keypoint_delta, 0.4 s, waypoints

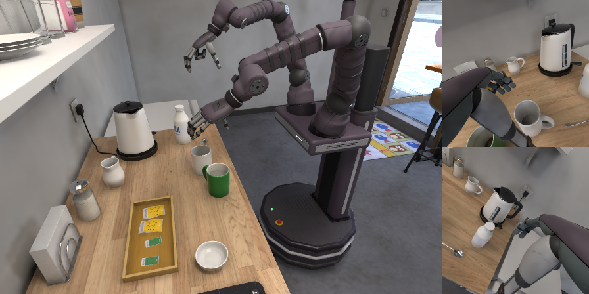R -84 288 1193, 0 100 0, -98 0 -20, 114, tips 15 -25 137, 24 109 141, 6 109 141, -9 32 70, -22 32 63. L -55 428 848, -19 93 31, 94 9 31, 114, tips 15 24 137, 21 -109 141, 4 -109 140, -13 -110 136, -28 -111 118. Camera 611, -2 51 86, 100 3 0

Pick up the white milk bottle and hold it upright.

R500500500501500500501500500t500500500i500500500m499500500r500500500l500500500 L447573588439414611457426568i500500500m500500500r500500500
